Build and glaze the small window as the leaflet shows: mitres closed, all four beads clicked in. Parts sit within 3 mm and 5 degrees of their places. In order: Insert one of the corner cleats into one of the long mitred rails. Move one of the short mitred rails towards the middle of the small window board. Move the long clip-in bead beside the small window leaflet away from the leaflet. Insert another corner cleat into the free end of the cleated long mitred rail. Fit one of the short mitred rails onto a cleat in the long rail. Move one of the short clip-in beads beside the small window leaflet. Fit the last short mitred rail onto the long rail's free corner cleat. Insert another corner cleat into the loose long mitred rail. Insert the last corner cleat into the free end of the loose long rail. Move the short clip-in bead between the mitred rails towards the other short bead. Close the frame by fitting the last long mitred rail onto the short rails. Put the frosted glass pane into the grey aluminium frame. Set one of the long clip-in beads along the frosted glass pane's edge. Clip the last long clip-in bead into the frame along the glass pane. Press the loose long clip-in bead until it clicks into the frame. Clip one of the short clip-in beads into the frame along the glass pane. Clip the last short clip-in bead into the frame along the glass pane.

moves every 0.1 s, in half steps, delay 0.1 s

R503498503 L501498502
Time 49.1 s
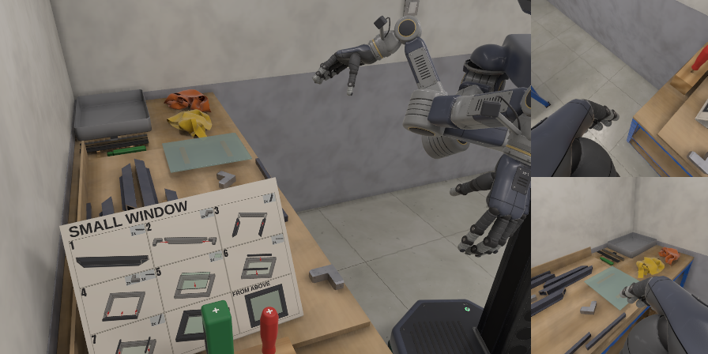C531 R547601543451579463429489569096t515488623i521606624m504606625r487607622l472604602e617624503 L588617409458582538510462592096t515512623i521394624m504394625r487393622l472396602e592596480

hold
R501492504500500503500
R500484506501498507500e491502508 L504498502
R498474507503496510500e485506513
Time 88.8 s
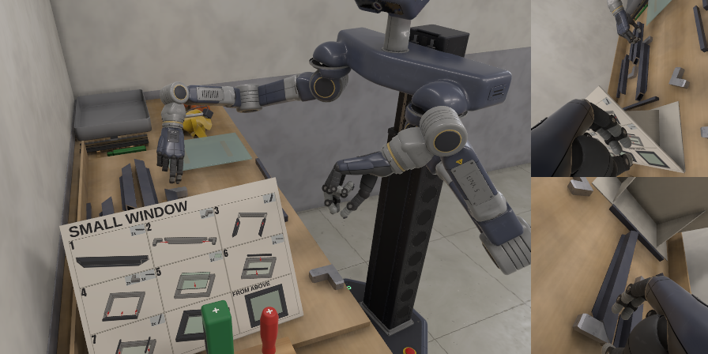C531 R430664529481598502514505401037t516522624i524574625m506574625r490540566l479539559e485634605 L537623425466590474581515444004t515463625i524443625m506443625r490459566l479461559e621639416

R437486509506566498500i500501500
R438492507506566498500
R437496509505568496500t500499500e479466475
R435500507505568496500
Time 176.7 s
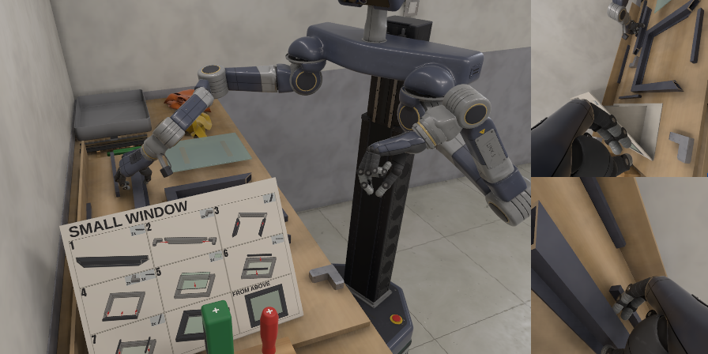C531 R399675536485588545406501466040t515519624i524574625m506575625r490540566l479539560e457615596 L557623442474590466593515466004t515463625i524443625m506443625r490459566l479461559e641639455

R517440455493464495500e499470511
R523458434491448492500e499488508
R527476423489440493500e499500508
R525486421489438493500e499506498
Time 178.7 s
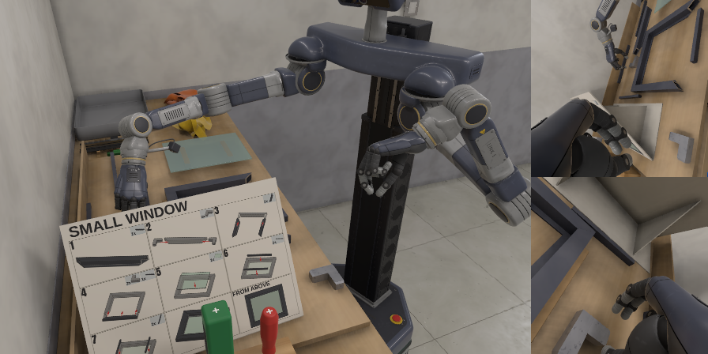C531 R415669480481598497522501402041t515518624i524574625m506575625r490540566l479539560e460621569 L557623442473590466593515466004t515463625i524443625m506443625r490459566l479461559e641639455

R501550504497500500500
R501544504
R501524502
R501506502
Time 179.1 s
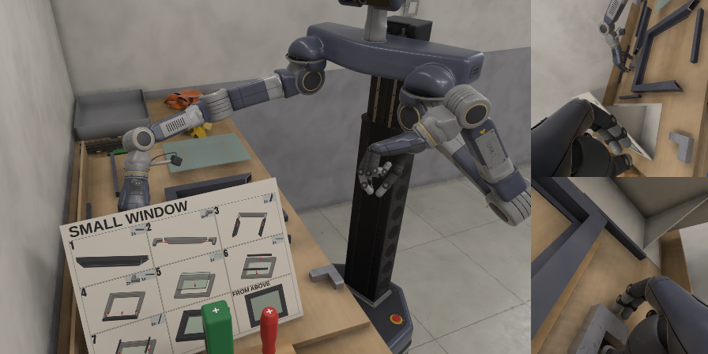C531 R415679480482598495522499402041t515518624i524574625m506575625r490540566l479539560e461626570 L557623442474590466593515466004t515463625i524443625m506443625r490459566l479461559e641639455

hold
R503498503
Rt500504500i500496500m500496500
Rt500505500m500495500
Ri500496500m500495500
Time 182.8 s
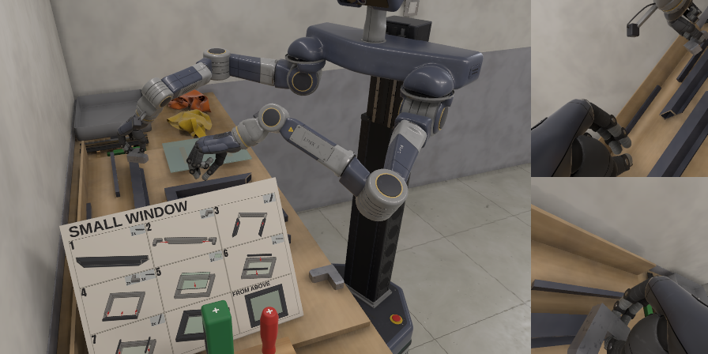C531 R396659557505599515404501528017t515529624i523562625m506562625r490543556l478542551e460605611 L456640488461592489592538493004t515463625i524443625m506443625r490459566l479461559e564632451

R482516591502570499500 L407540544508494509500e438508557
R482518591500572500500 L405542543508494509500
R481518592500572500500 L405542543508496509500
R482522588500568500500e493514472 L405542543506496508500
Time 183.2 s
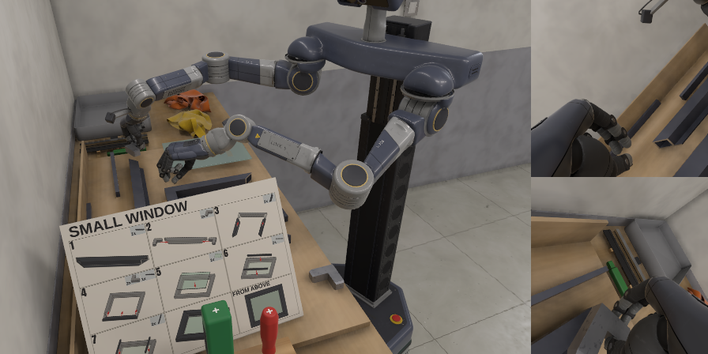C531 R391663578513599509433502574017t515529624i523562625m506562625r490543556l478542551e459608609 L434649498457590493590543499004t515463625i524443625m506443625r490459566l479461559e550633464

R487534571500554500500 L407542541505494509500
R492546553500540500500 L411542540506494510500
R499548527500520500500 L426548533506496508500
R501542507501506502500 L442552525505496506500
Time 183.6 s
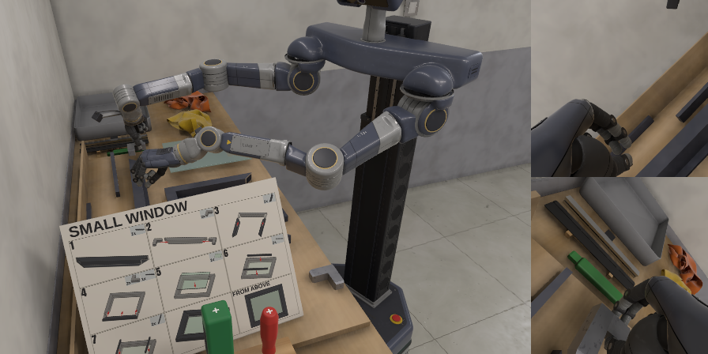C531 R387674592516599503466503594017t515529624i523562625m506562625r490543556l478542551e458614603 L411660508452588496588548504004t515463625i524443625m506443625r490459566l479461559e534631488

R504524499 L469550513
R504506499 L491546502
L503532495
Rt501526491
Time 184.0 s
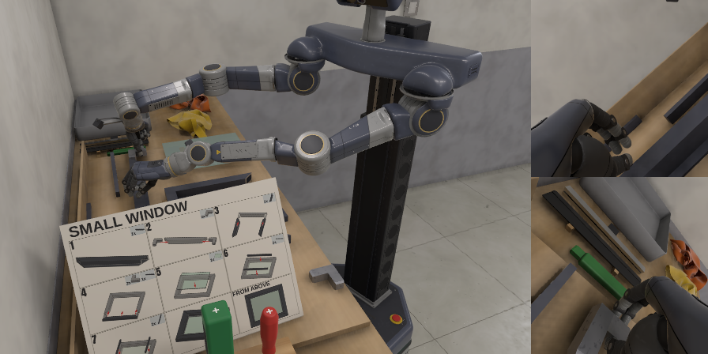C531 R387677592516599503466502594017t515529624i523562625m506562625r490543556l478542551e458616603 L406670510451587496587549506004t515463625i524443625m506443625r490459566l479461559e531631498

hold
hold
hold
hold
R507496499 L509496498
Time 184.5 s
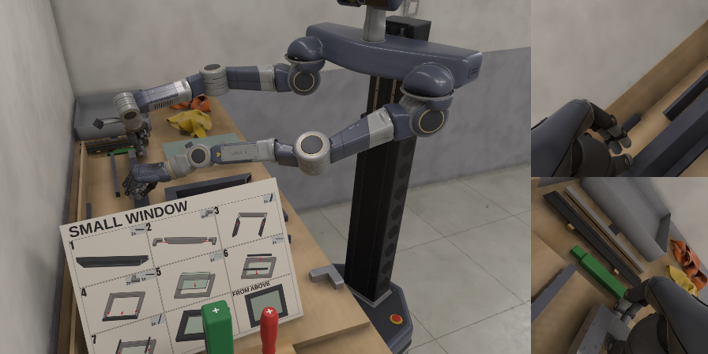C531 R387677592516599503466502594017t515529624i523562625m506562625r490543556l478542551e458616602 L406670510450587496587550506004t515463625i524443625m506443625r490459566l479461559e531631498

hold
R504494499
L507498502
hold
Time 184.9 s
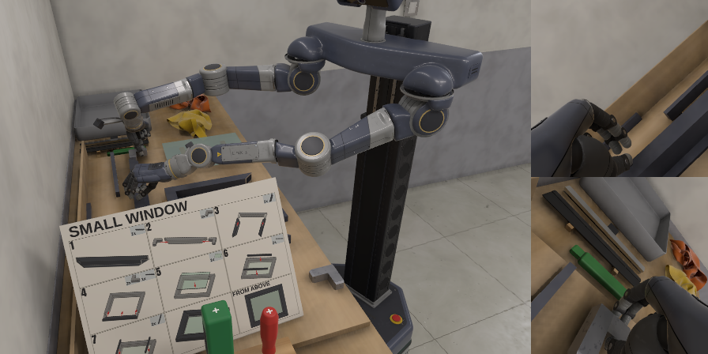C531 R387677592515599503466502594017t515529624i523562625m506562625r490543556l478542551e458616603 L406670510450587496587550506004t515463625i524443625m506443625r490459566l479461559e532632497

hold
L507502499
L507508499
R504502499499500498500 L507512499
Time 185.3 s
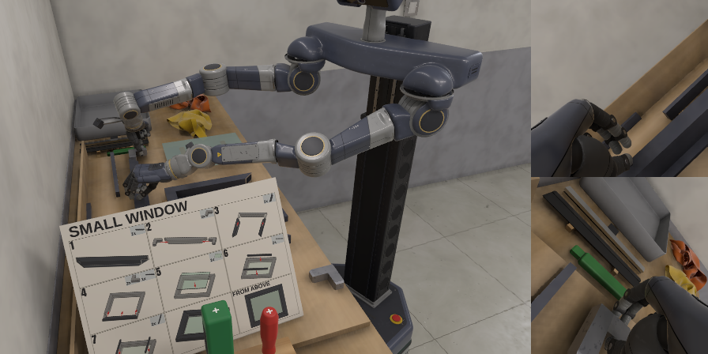C531 R387677592515599503466502594017t515529624i523562625m506562625r490543556l478542551e458616603 L407671510450587496587550506004t515463625i524443625m506443625r490459566l479461559e532632497

R503508497499498496500 L507514502
R504508492502498496500 L507512499
R507504484 L507510499
R509500482 Lt500504501
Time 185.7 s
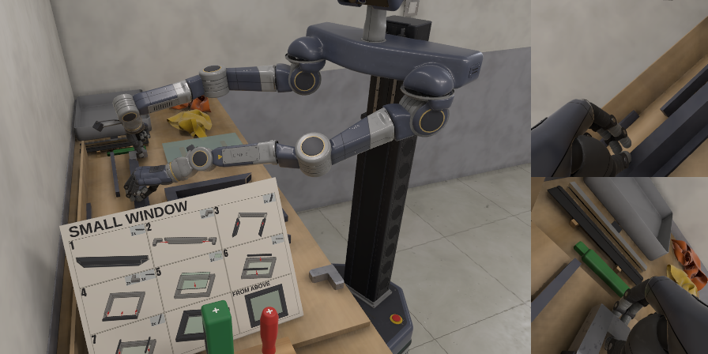C531 R388678590518598504465503594017t515529624i523562625m506562625r490543556l478542551e458617600 L407672510450587496586550506001t515459624i524443625m506443625r490459566l479461559e532632498

R507498481 Lt500505501
R507498486 Lt500506501
R505498493 Lt500507502
Lt500508502
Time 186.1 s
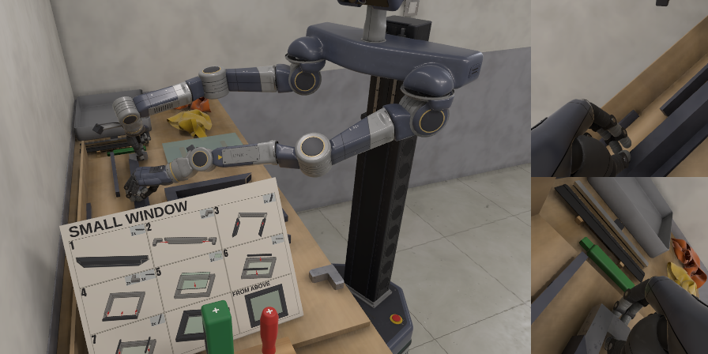C531 R389679587518598504465502594017t515529624i523562625m506562625r490543556l478542551e457617599 L407673510450587496586550506000t515459623i524443625m506443625r490459566l479461559e532633498

Lt500509502
Lt500510502
R506496492 Lt500510503
R512496477 Lt500511503
R513498468 Lt500511503
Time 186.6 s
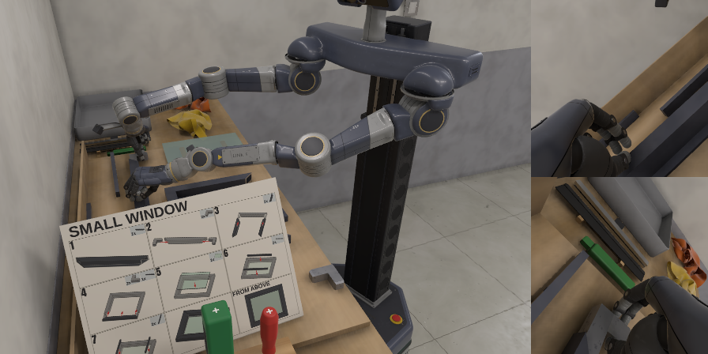C531 R389678586518598504466503594017t515529624i523562625m506562625r490543556l478542551e457617599 L407672510450587496586550506001t515460623i524443625m506443625r490459566l479461559e532633498

R511498470 Lt500512503
R511498475e499496483
R512498477e498494486 Lt500513503
R510498478
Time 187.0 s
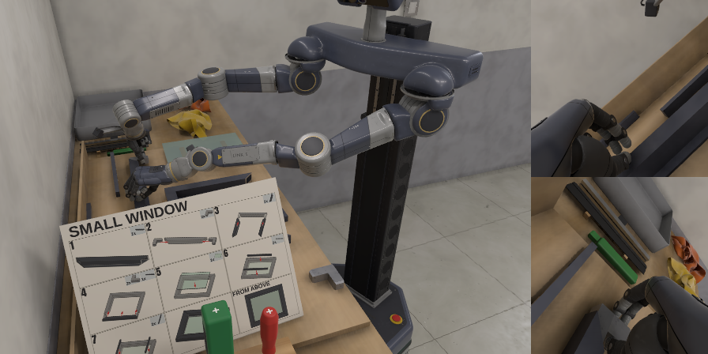C531 R392679579518598504465502594017t515529624i523562625m506562625r490543556l478542551e457617596 L406672510450586497586550506002t515460624i524443625m506443625r490459566l479461559e532632498

R509498477
R509498482 Lt501514503
hold
Lt501515503
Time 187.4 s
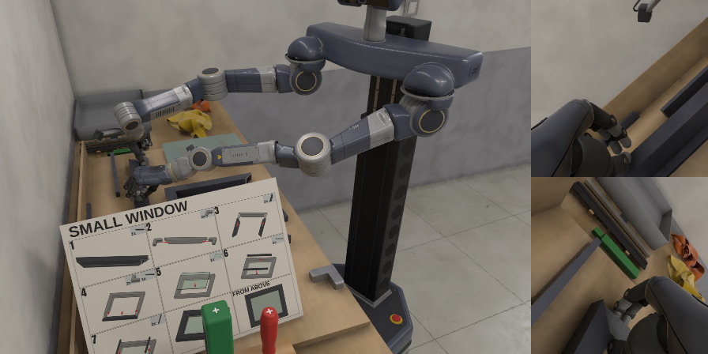C531 R393678576518598504466502594017t515530624i523562625m506562625r490543556l478542551e457617594 L406672510450586496586550506002t515461624i524443625m506443625r490459566l479461559e532632498

hold
Rt501525491i499488496
Rt500512496i499494498m500493497 Lt501515503
Rt500499500i499500500m500500501
Rt500498500i500502500m500502500 Lt501515503
Rt500497500i500503500m500503500
Rt500497500i500503500m500503499 Lt501515503
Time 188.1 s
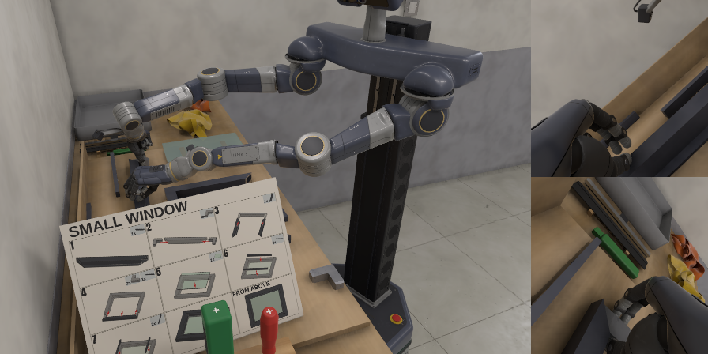C531 R393678576518598504466502594021t515528624i523564626m506564626r490543556l478542551e457617594 L406672510450586496586550506003t515462624i524443625m506443625r490459566l479461559e532632498

Rt500492500i500508500m500508499r500498502l500499502
Rt500492500i500511499m500512499r500499504 Lt500515503
Ri500508500m500509500r500497505l501498505
Ri500503500m500503500r500499506l501499503 Lt500515503
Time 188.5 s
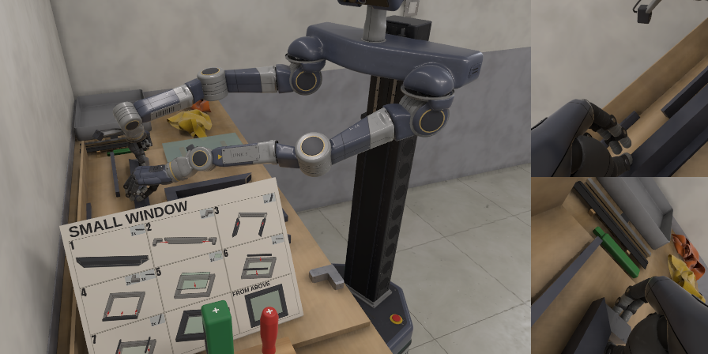C531 R393678575518598504465503594036t515521624i523572625m506572625r490542558l478541552e457617594 L406672510450586497586550506004t516462624i524443625m506443625r490459566l479461559e532632498

Rl501498504 Lt500515503
Rr500500504l501498503
hold
Rr500500502l500500502
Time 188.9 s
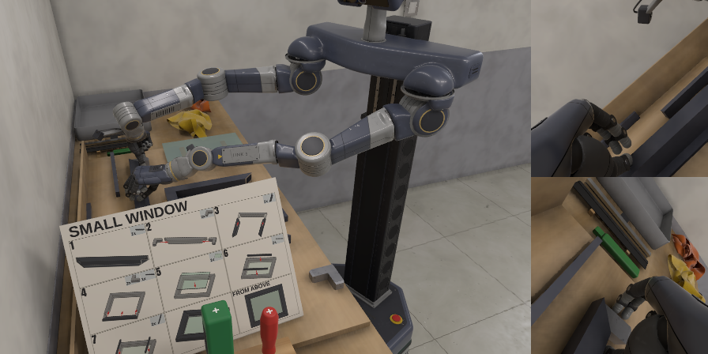C531 R393678576518598504465503594042t515518624i523575625m506575625r490540564l479538558e457617594 L406672510450586497586550506004t515463625i524443625m506443625r490459566l479461559e532632498

hold
Rr500500501 Lt500515503i500499500m500499500
R503480500 L513494494500496497500t500525502i500491500m500491500
R503452500l500500501 L522466489500492497500t500536500i500483500m500484500
R508432501500490500500 L543456477500484494500t500535497i500485500m500484500e515502440
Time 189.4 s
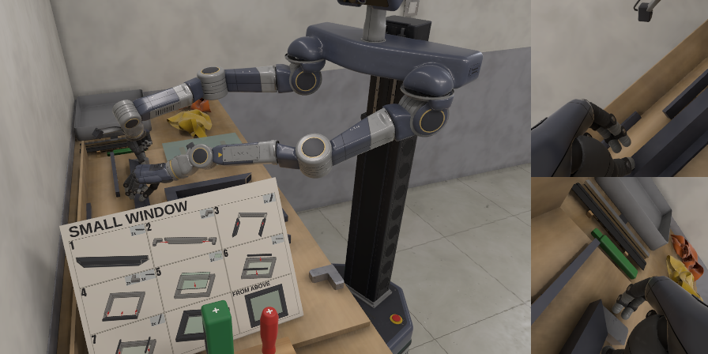C531 R393676576518598504465503594042t515518624i523575625m506575625r490540566l479539559e457616594 L408670510451587496587550508020t516474626i524439625m506439625r490459566l479461559e532633497

R519426505501476502500 L569460463501472492500t500513497i500490500
R529428510503460500500 L588468452499462490500t499491499i500496500
R539438512504444499500e517460577 L598474446500456487500t500484500
R544446512507434499500e528458586 L602476441501454486500t500487500
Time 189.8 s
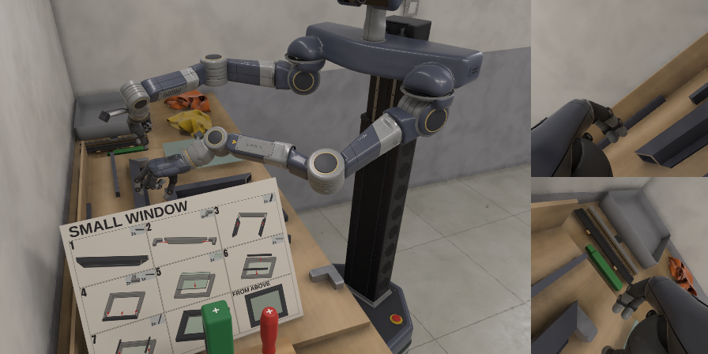C531 R397660577516598510444501583042t515518624i523575625m506575625r490540566l478539560e458608605 L423662501458590486585544528050t515491624i524426626m506425625r490459566l479461559e538636483

R547450513507432499500e534460581 L603480440501454486500
R547450510507430499500 L602484438501452483500e515502472
R550450507507430499500 L604490437504452483500e514500476
R552452503506430500500 L604488437504452486500e518502477
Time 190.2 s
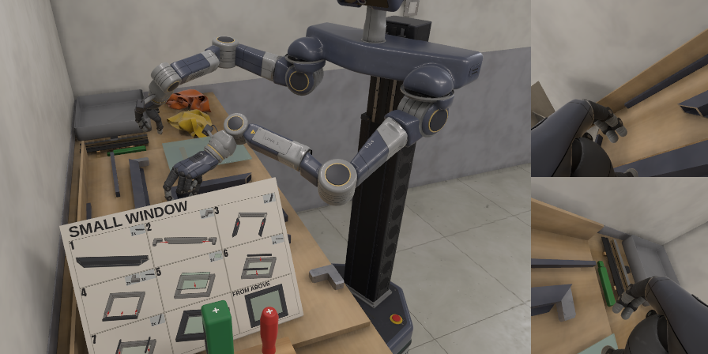C531 R406649581507597522410497543042t515518624i523575625m506575625r490540566l478539560e466599624 L446659488475594476574535557041t515482624i524425626m506425625r490459566l479461559e544639475

R556456498506430500500 L604496437506452485500e519508479
R557458494505430503500 L604498437507452486500e520510480
R559462490504430505500 L605502435507452486500e523512478
R557468487504436505500 L596502440507456486500e525512479
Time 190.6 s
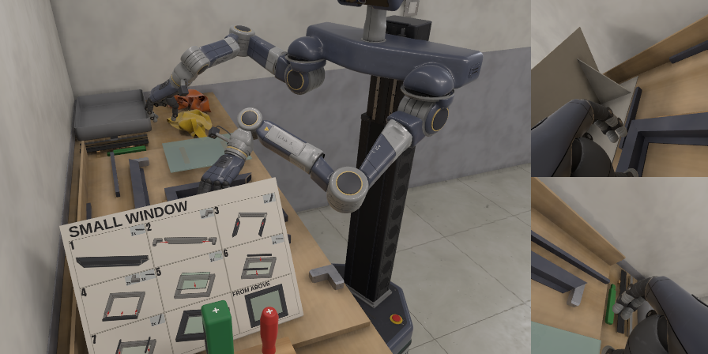C531 R417640580491596527401494490042t515518624i523575625m506575625r490540566l478539560e478593640 L469658474492596475552526582041t515482624i524425626m506425625r490459566l479461559e549641469

R544476487503452503500 L574504454507466489500e518508485
R532482489501464502500 L552502469506476495500e515464462
R528484490501468502500 L547504471506480495500e517418436
R531484490501468502500 L553504466505476493500e521402435
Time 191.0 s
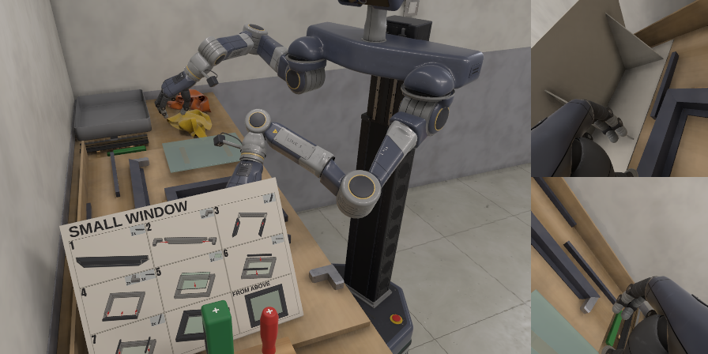C531 R426635578479595524411492455042t515518624i523575625m506575625r490540566l478539560e489594650 L484659466502598479533519593041t515482624i524425626m506425625r490459566l479461559e554640463

R544478484500454503500 L574508454508468494500e531400440
R556472477501438504500e536546527 L593514443512460493500e551410442
R564472467501432507500e514580520 L604518437515456493500e560434450
R563476460499430508500e490606498 L604520434513454494500e568448456
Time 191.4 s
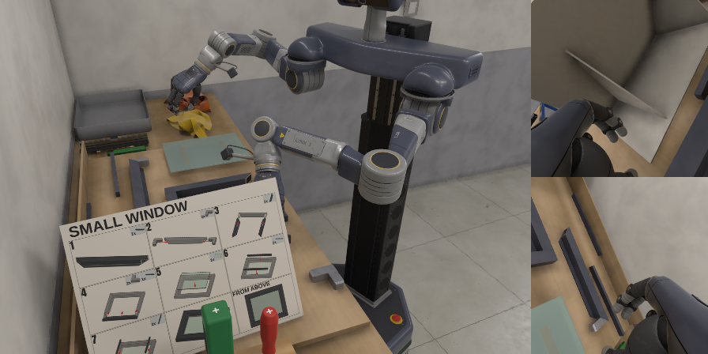C531 R435630573469594514435490424042t515518624i523575625m506575625r490540566l478539560e496600656 L502662455512599487508512599041t515482624i524425626m506425625r490459566l479461559e562619449

R561480454500430506500e468610477 L601524434513456494500e571446464
R560482450498430504500e455602462 L596522438513458494500e572440468
R559484448498430504500e458570459 L583518449512464495500e560444484
R558484451500432506500e462538464 L563514463509472498500e542456494
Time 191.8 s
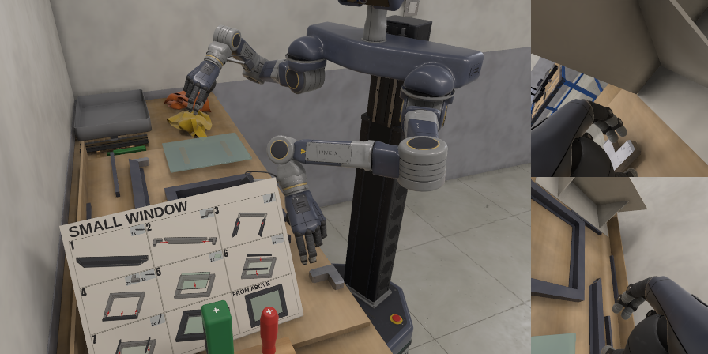C531 R448625562461592494484486402042t515518624i523575625m506575625r490540566l478539560e492623652 L524667442517599502475503597041t515482624i524425626m506425625r490459566l479461559e579607441

R549484462500442506500e468516472 L535506479504484499500e522472498
R537490472500458503500e474508478
R520496483498476501500e484504487 L501498502
hold
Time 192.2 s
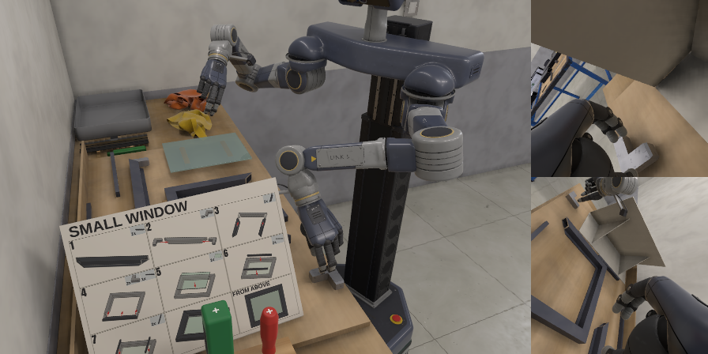C531 R458622554463590478522486404042t515518624i523575625m506575625r490540566l478539560e485628646 L530668439517598507466500594041t515482624i524425626m506425625r490459566l479461559e585600439

hold
L503498500
hold
hold
L500500500
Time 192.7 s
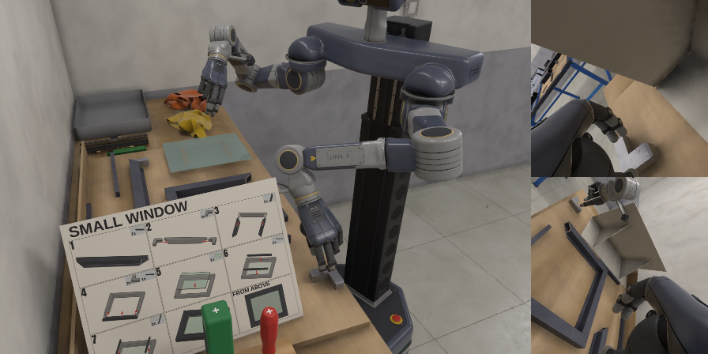C531 R458622554463590477524486404042t515518624i523575625m506575625r490540566l478539560e485628646 L530668439518598506466500594041t515482624i524425626m506425625r490459566l479461559e585600439

R500500500 L500502500
L500502500
R503500500
hold
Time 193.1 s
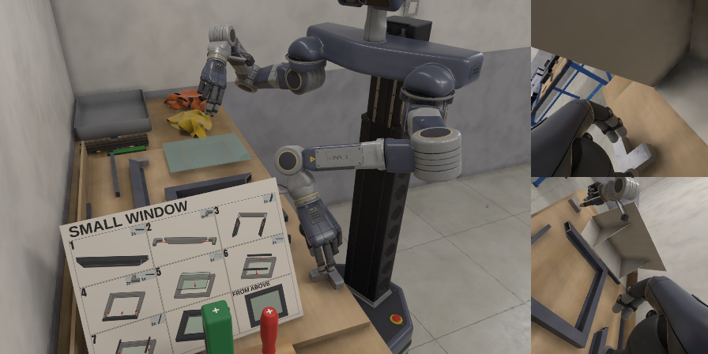C531 R458623554463590477524485404042t515518624i523575625m506575625r490540566l478539560e485629645 L530669439518598506466500594041t515482624i524425626m506425625r490459566l479461559e584601439

hold
L501520502500502500500e490496503
L500542503e485496504
L500548500e488510502
L501542502e490520501
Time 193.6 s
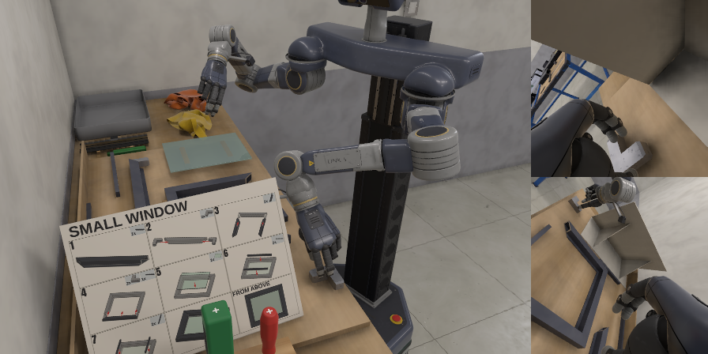C531 R458623554463590477524485404042t515518624i523575625m506575625r490540566l478539560e485629645 L529675439518598506467500594041t515482624i524425626m506425625r490459566l479461559e582601440

L501524502e493512501
L503506500
hold
hold
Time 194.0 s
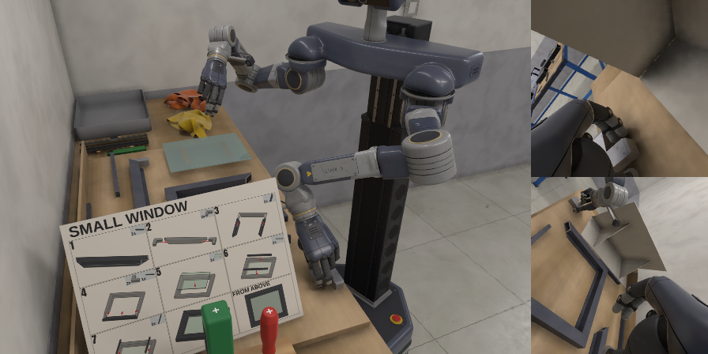C531 R458623554463590477524486404042t515518624i523575625m506575625r490540566l478539560e485629645 L529679439518598506467500594041t515482624i524425626m506425625r490459566l479461559e581603440

Lt500497500i500505500m500504500
Lt500496500m500505500
Li500505500m500505500
Lt500496500i500506500m500505500
Lt500496500i500505500m500505500
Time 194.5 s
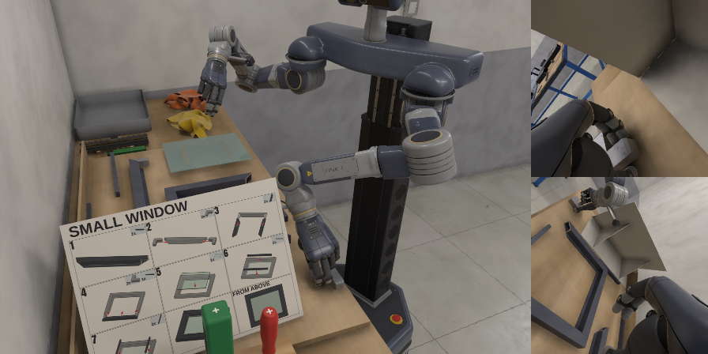C531 R458623554463590477524485404042t515518624i523575625m506575625r490540566l478539560e485629645 L529679439518598506467500594033t515478624i524431626m506430625r490459566l479461559e581603440

Li500506500m500505500
Lt500496500i500506500m500505500
Lt500496500i500506500m500505500
Lt500496500i500506500m500505500
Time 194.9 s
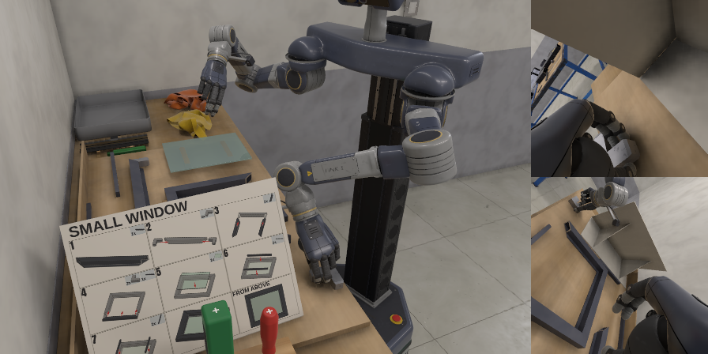C531 R458623554463590477524485404042t515518624i523575625m506575625r490540566l478539560e485629645 L529679439518598506467500594023t515475624i524437626m506436625r490459566l479461559e581603440

Lt500499500i500502500m500501500
Lt501489498i499506498m500504498r500500498l500500499
Lt502479494i498510496m499508496r500500497l500500497
Lt503472490i498513494m499512494
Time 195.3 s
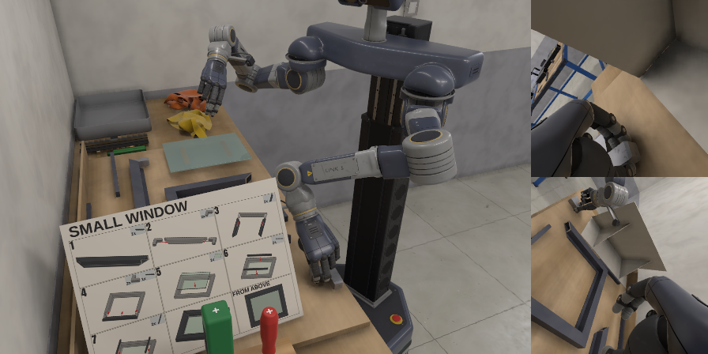C531 R458623554463590477524486404042t515518624i523575625m506575625r490540566l478539560e485629645 L529679439518598506467500594019t515474625i524440626m506438625r490459565l479461559e581603440

Lr500500497
Lt503472490i497515494m500513494r500500497l501499498
Ll501499498
L503494500r500500497l501499498
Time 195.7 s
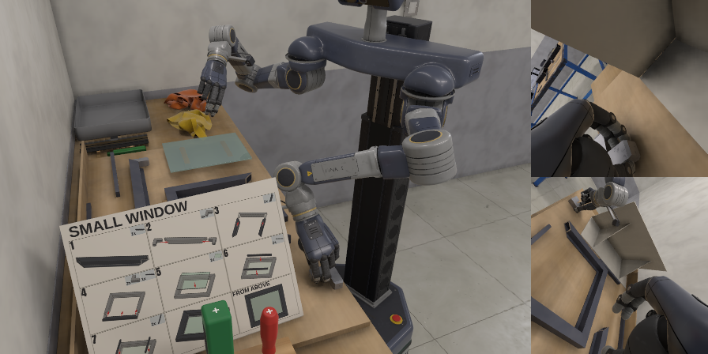C531 R458623554463590477524485404042t515518624i523575625m506575625r490540566l478539560e485629645 L529679439518598506467500594017t516472624i524440625m507439625r490459562l479460556e581603440

L503474500t502473490l500500498
L503450500r499500497l500500498
L503442500e502456506
L501448502r500499498l500499498e501444510
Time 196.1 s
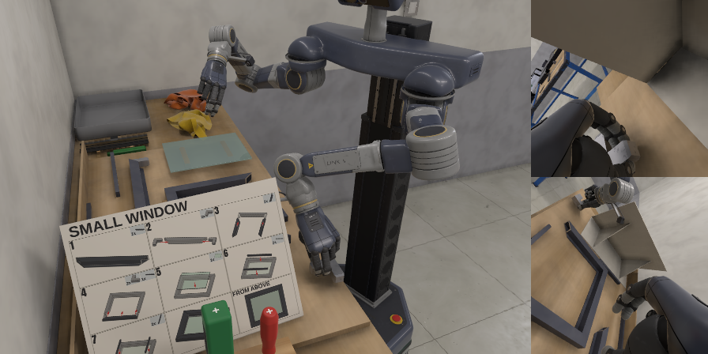C531 R458623553463590477524486404042t515518624i523575625m506575625r490540566l478539560e485629646 L529672439518598506467500594017t515472624i523440625m507439625r490460559l479460553e583600440

L501468502e496466508
Le500488503
Li498515495r499499499l500499499
hold
